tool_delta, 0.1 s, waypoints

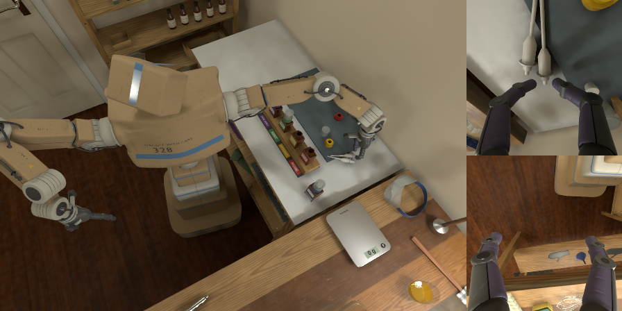R -522 960 191, 0 100 0, 97 0 25, 126, tips 0 -74 146, 0 74 147. L 557 1101 539, 9 99 -14, 4 14 99, 23, tips 0 20 146, 0 -20 146. Base. Camera 1145, -1 90 43, 100 1 0

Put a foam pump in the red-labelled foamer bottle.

R499500500500500500500 L499500517501501500501t500500500i500500500 B501500500
